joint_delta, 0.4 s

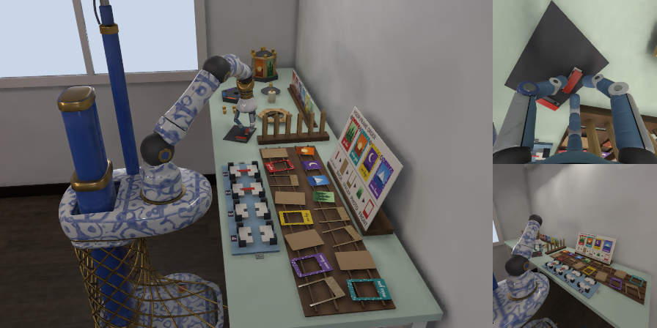R joints -32 46 34 78 -29 63 83, 403 450 29, 6 -1 -100, 97 -22 6, 27, tips 0 -22 146, 19 11 147, -19 11 146. Torso joints 483. Base. Camera 208 -1267 895, 9 85 -52, 99 -11 0

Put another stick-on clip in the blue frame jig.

R500501499505499495502494t500505500i495497500m504498500 B500500500
